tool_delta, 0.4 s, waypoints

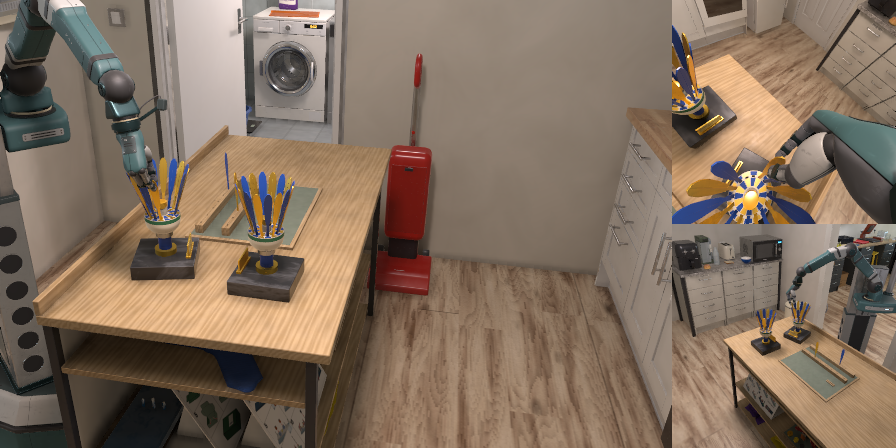R -421 615 1430, 21 88 43, 4 44 -90, 4, tips 15 31 125, 16 57 126, 7 44 65. Base. Camera 882, 1 45 90, 100 -3 0

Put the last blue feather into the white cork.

R501500499500500500502t500500500i500505499m500500505 B500500500
